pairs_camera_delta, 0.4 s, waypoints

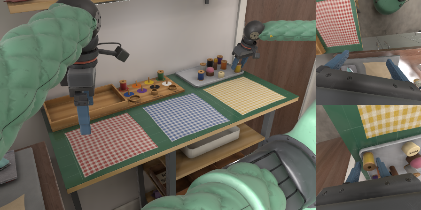R 404 -198 1335, -13 65 75, -88 28 -39, 45. L -160 19 598, -4 86 51, 17 51 -85, 110. Base. Camera 574, -4 -85 -52

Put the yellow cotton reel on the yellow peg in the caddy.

R: position x=+0 y=+3 z=+2 | L: rotation rx=+0.1 ry=+0.0 rz=-0.1 | base forward=+0 left=+0 turn_left=+0.0
